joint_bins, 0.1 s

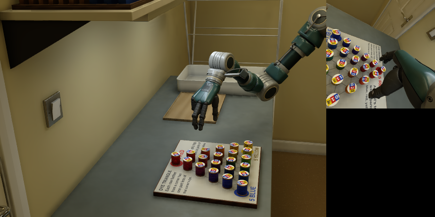R joints 31 26 1 93 30 -84 -5, 625 -293 160, 5 1 -100, 99 11 5, 92, tips 15 -7 124, 24 99 126, 6 101 125, -10 40 66, -21 39 59. Torso joints 792. Base. Camera 1589 512 708, -64 -68 -37, -72 69 -4

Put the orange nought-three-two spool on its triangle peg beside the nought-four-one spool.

129 130 129 135 130 121 131 255 128 128 128 128 128 128 128 128 128 128 128 128 128 128 128 128 128 128 128
